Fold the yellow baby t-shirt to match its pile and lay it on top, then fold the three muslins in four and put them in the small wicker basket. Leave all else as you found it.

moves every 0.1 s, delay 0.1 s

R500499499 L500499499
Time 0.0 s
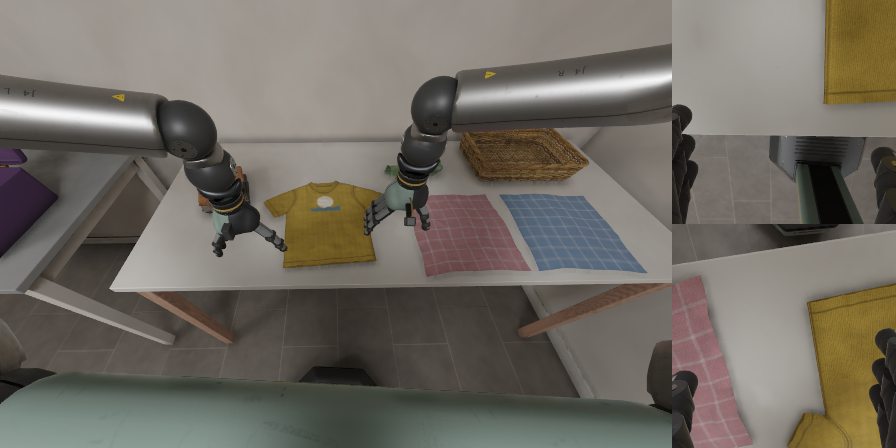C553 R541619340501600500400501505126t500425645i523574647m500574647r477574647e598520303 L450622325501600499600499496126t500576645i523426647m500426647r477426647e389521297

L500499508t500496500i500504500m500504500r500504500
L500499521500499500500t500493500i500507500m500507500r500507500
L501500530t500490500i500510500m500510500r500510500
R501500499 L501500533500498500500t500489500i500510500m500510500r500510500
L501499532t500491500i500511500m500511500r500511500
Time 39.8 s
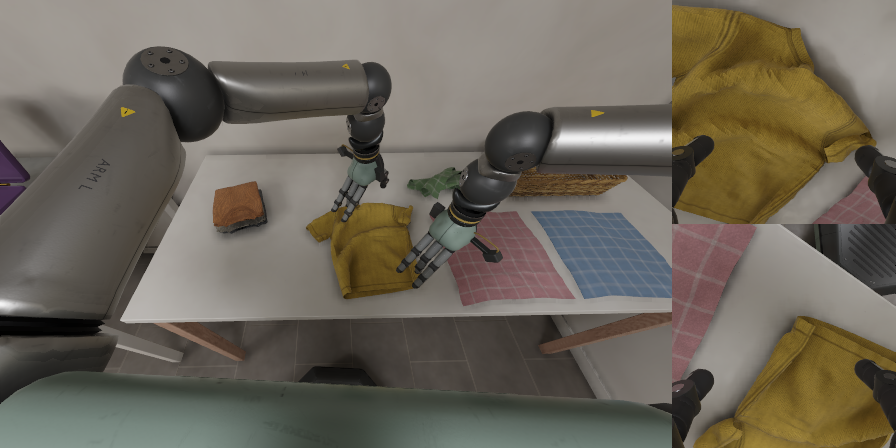C553 R562623320500600500421500438103t500438646i523601631m500559647r477603629e622525287 L523620365512599508576485564103t500562645i523400631m500441647r477397629e453533320

R497503499501490500500t500506500m500489500 L492504479498488501500t500494500m500511500
R496503499501489499500t500507500m500489501 L492504479499488501500t500493500m500511500
R496502499500489499500t500508500m500489501 L492504480499489501500t500492500m500512500e494498500
R496502499500490500500t500509500m500488500 L491504480498489501500t500491500m500512500e496494499
R497503499500491500500t500509500m500489500 L492504480498488501500t500491500m500512500e496498500
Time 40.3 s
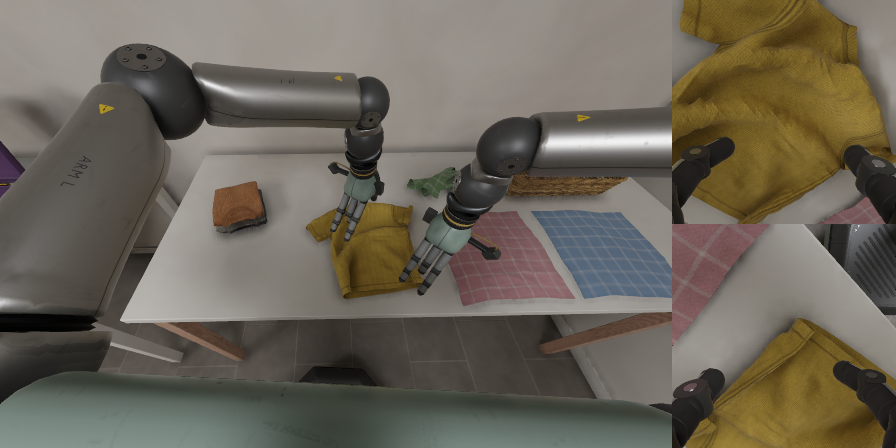C553 R560625320500600500435500424078t500447645i523601631m500543647r477602629e620525289 L519623354509599508560488579079t500554645i523399631m500457646r477397629e448531320

R497503499500490500500t500509500m500489500 L493504479498488501500t500491500m500511500e495503501
R496502499500490500500t500509500m500495500 L493504480498489501500t500491500m500505500e495500500
R496502499500490500500t500508500m500495500 L492504479498489501500t500491500m500505500e497496499
R496502499500490500500t500509500 L492504479498488501500t500491500e496496499
R496503499501490500500t500510500 L492504480498488500500t500490500m500502500e496500500
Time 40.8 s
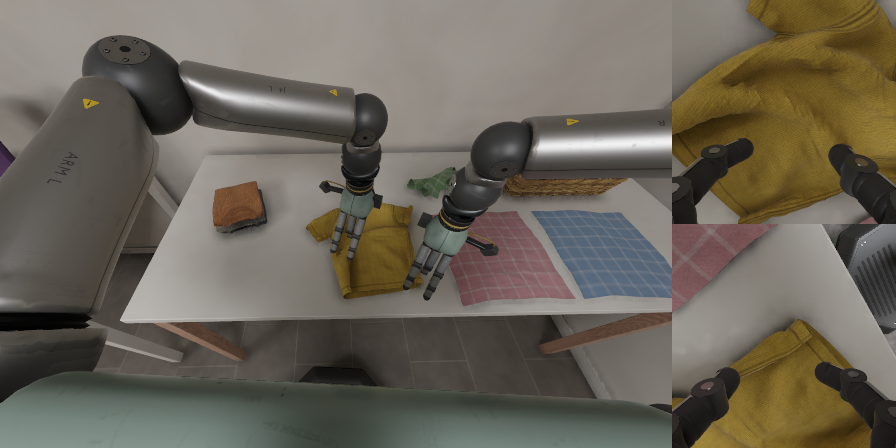C553 R559627320500600500451500413054t500458645i523601631m500531647r477602629e619526290 L516625343505600506541493591054t500542645i523399631m500470647r477397629e445530320

R497503499501490500500t500501499m500497499 L492504480498489500500t500499500m500502500e495499500
R497503499500490500500t500504499i500500499m500492498r500498501 L492504480498489501500t500496499i500499499m500508498r500501501e499495499
R497503499500490500500i500501499m500500499r500500499 L492504480499488501500t500498500i500498498m500501500r500500499e499497499
R496503499500490500500t500505500i500502498m500502500r500501499 L493504479498488501500t500495500m500498501
R496502499500490500500t500505500 L493504480498488501500t500495500m500496501r500499499
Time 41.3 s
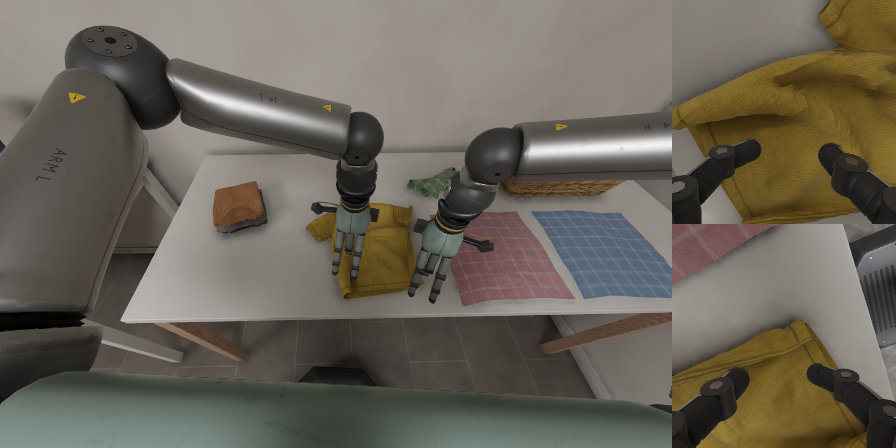C553 R557629320500600500468500405041t500466645i523599632m500524646r477601630e618526291 L512628333503600504520496598041t500535645i523400631m500476646r477398630e442528320

R496502499500490499500t500502500i500503498m500496500r500500501e494497505 L492504480498489501500t500497499i500498498m500503499r500498498
R497503499500490499500i500503497m500501500r500500501e494498505 L492504480498489501500t500498500i500497497m500499500
R496502499500490500500t500501500m500499500 L492504480499488501500r500496496e498499500
R497503499500490500500m500503500 L493505480499489501500r500496496e501492498
R498507499501493500500 L496507483499493500500t500499500i500496496r500497497e501497499
